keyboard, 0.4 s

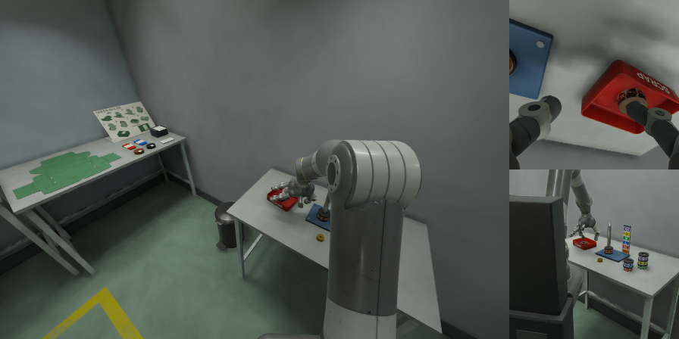R 213 637 647, 5 93 36, -97 -3 23, 71, tips 0 -48 176, 30 124 157, 0 46 178, -30 124 157. Base. Camera 1544, 0 57 82, 100 0 0

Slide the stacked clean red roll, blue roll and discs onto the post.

> d58 f1 s68 i2 e5 l1
